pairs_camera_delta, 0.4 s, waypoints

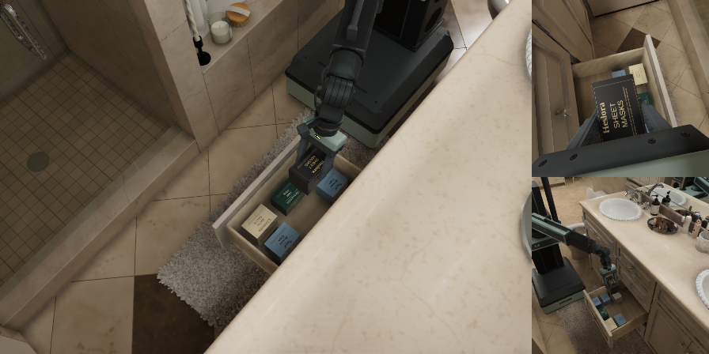R 121 -27 1346, -17 65 74, -75 -57 33, 66. Camera 1576, -6 -43 -90

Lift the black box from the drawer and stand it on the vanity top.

position x=-6 y=-43 z=-87 rotation rx=-0.8 ry=-0.6 rz=+0.4 grip=-10
